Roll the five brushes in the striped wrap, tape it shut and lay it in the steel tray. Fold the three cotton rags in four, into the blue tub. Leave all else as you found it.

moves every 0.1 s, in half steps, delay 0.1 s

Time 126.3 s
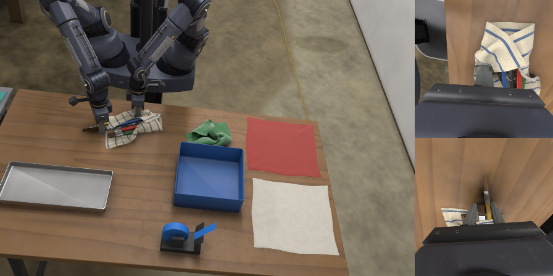C547 R430812542500600500462500592029e390702587 L463812565500600500508500400000e507694590

R501498502500500500497
hold
R498500501498502501497
hold
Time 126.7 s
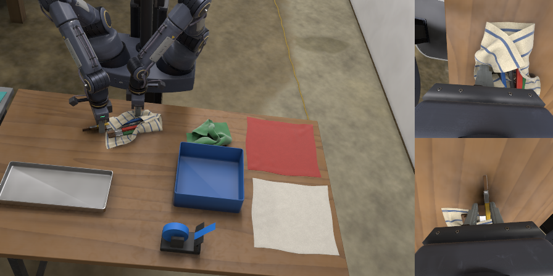C547 R430812542500600500463500593028e391702587 L463812565500600500508500400000e507694590

R501498502500500500500
hold
hold
hold
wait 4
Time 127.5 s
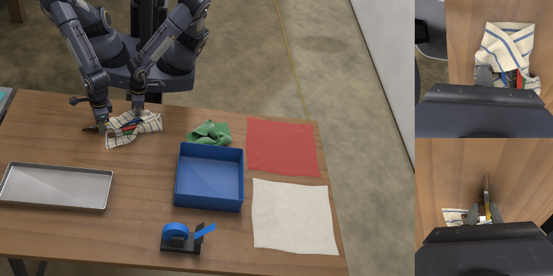C547 R430812542500600500462500593028e391702587 L463812565500600500508500400000e507694590

hold
hold
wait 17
R493498498
R482496494
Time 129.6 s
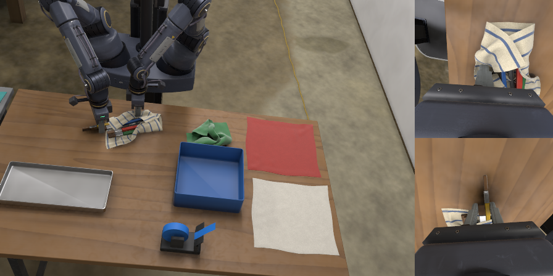C547 R430812542500600500462500593028e390702587 L463812565500600500508500400000e507694590

R471496491
R463496487
R455496484
R448494482
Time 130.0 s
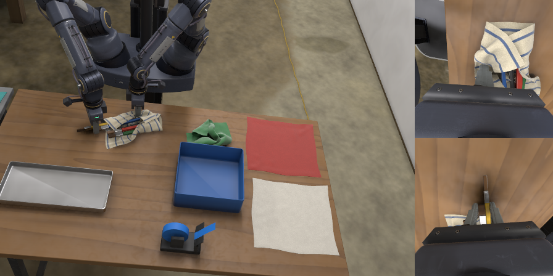C547 R423811540500600500462500593028e386702588 L463812565500600500508500400000e507694590

R435494476
R427494473
R421496472
R419496472
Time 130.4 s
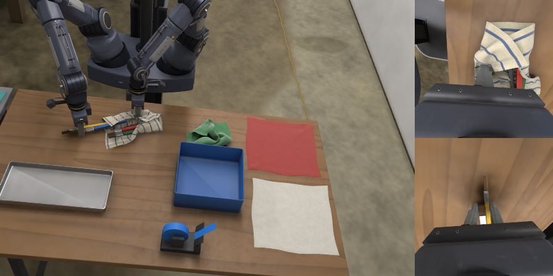C547 R408810534500600500462500593028e379704590 L463812565500600500508500400000e507694590

R427496473
R437496478
R453496485
R470496489
